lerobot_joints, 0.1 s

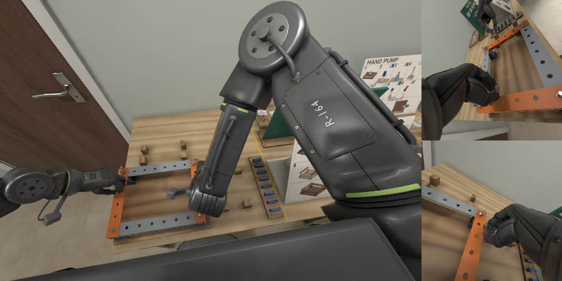R joints 109 -7 -135 136 46 -82 173, 336 -3 140, 10 14 -98, 97 -25 6, 9, tips 13 28 104, 20 49 105, 5 49 105, -9 36 47, -18 35 43. L joints 94 92 -122 131 93 -36 -37, 333 264 139, 0 0 -100, -42 91 0, 8, tips 13 -30 104, 20 -49 105, 5 -52 105, -8 -36 47, -19 -35 43. Torso joints 784. Base. Head -9 54. Camera 125 -8 644, 57 -9 -81, -15 -99 0
{"right_j1.pos": 109.3, "right_j2.pos": -7.2, "right_j3.pos": -135.1, "right_j4.pos": 135.8, "right_j5.pos": 46.0, "right_j6.pos": -81.5, "right_j7.pos": 172.7, "right_grip.pos": 11, "right_thumb_x.pos": 12.9, "right_thumb_y.pos": 27.5, "right_thumb_z.pos": 104.3, "right_index_x.pos": 19.6, "right_index_y.pos": 48.8, "right_index_z.pos": 105.3, "right_middle_x.pos": 5.3, "right_middle_y.pos": 49.1, "right_middle_z.pos": 105.3, "right_ring_x.pos": -8.9, "right_ring_y.pos": 36.1, "right_ring_z.pos": 47.2, "right_little_x.pos": -18.3, "right_little_y.pos": 35.2, "right_little_z.pos": 42.8, "left_j1.pos": 93.6, "left_j2.pos": 92.1, "left_j3.pos": -121.8, "left_j4.pos": 131.2, "left_j5.pos": 92.8, "left_j6.pos": -36.3, "left_j7.pos": -36.8, "left_grip.pos": 9, "left_thumb_x.pos": 12.8, "left_thumb_y.pos": -30.1, "left_thumb_z.pos": 103.9, "left_index_x.pos": 19.9, "left_index_y.pos": -48.6, "left_index_z.pos": 104.8, "left_middle_x.pos": 4.7, "left_middle_y.pos": -51.8, "left_middle_z.pos": 104.8, "left_ring_x.pos": -8.2, "left_ring_y.pos": -36.4, "left_ring_z.pos": 46.7, "left_little_x.pos": -18.5, "left_little_y.pos": -34.7, "left_little_z.pos": 42.6, "t1.pos": 783.7, "forward.pos": 0.0, "left.pos": 0.0, "turn_left.pos": 0.0, "pan.pos": -8.6, "tilt.pos": 54.4}

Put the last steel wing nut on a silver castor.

{"right_j1.pos": 109.3, "right_j2.pos": -6.9, "right_j3.pos": -135.3, "right_j4.pos": 135.3, "right_j5.pos": 45.8, "right_j6.pos": -80.9, "right_j7.pos": 172.2, "right_grip.pos": 0, "right_thumb_x.pos": 13.9, "right_thumb_y.pos": 35.0, "right_thumb_z.pos": 102.2, "right_index_x.pos": 18.6, "right_index_y.pos": 43.9, "right_index_z.pos": 103.6, "right_middle_x.pos": 5.2, "right_middle_y.pos": 45.2, "right_middle_z.pos": 103.5, "right_ring_x.pos": -9.1, "right_ring_y.pos": 36.4, "right_ring_z.pos": 47.1, "right_little_x.pos": -18.0, "right_little_y.pos": 35.2, "right_little_z.pos": 42.8, "left_j1.pos": 93.6, "left_j2.pos": 91.3, "left_j3.pos": -121.9, "left_j4.pos": 130.5, "left_j5.pos": 93.3, "left_j6.pos": -36.2, "left_j7.pos": -36.9, "left_grip.pos": 0, "left_thumb_x.pos": 13.5, "left_thumb_y.pos": -38.3, "left_thumb_z.pos": 101.5, "left_index_x.pos": 19.2, "left_index_y.pos": -45.2, "left_index_z.pos": 103.7, "left_middle_x.pos": 4.7, "left_middle_y.pos": -45.9, "left_middle_z.pos": 102.5, "left_ring_x.pos": -8.3, "left_ring_y.pos": -36.1, "left_ring_z.pos": 46.9, "left_little_x.pos": -18.0, "left_little_y.pos": -34.8, "left_little_z.pos": 43.4, "t1.pos": 783.7, "forward.pos": -52.4, "left.pos": 5.9, "turn_left.pos": 0.0, "pan.pos": -8.6, "tilt.pos": 54.4}
